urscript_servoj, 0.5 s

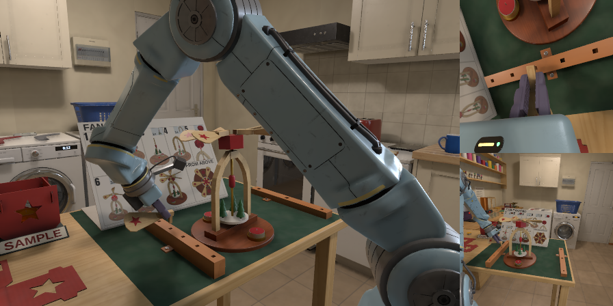R joints -34 37 -17 100 -45 69 -66, 545 91 942, 1 -56 -83, -99 10 -8, 11. Torso joints 486. Camera -36 407 1208, 74 -65 -19, -66 -75 1
servoj([-0.6001, 0.6400, -0.2999, 1.7455, -0.7905, 1.2057, -1.1492])
rq_move(217)
set_torso([0.486])

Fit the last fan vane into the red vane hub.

servoj([-0.7038, 0.4842, -0.4586, 1.7524, -0.5964, 1.0991, -0.4997])
rq_move(231)
